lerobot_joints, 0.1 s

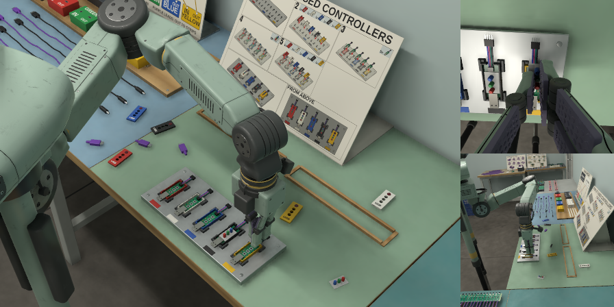R joints -1 105 89 122 77 83 -100, 422 -358 59, 1 -1 -100, -36 -93 0, 5. Torso joints 605. Base. Camera -309 -611 1006, 66 28 -69, 39 -92 0
{"j1.pos": -0.7, "j2.pos": 105.2, "j3.pos": 88.5, "j4.pos": 122.2, "j5.pos": 77.1, "j6.pos": 83.2, "j7.pos": -100.0, "grip.pos": 4, "t1.pos": 605.4, "forward.pos": 0.0, "left.pos": 0.0, "turn_left.pos": 0.0}

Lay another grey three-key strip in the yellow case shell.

{"j1.pos": -1.0, "j2.pos": 104.3, "j3.pos": 87.8, "j4.pos": 125.1, "j5.pos": 77.2, "j6.pos": 83.5, "j7.pos": -100.1, "grip.pos": 0, "t1.pos": 604.5, "forward.pos": 0.2, "left.pos": 0.0, "turn_left.pos": 0.0}
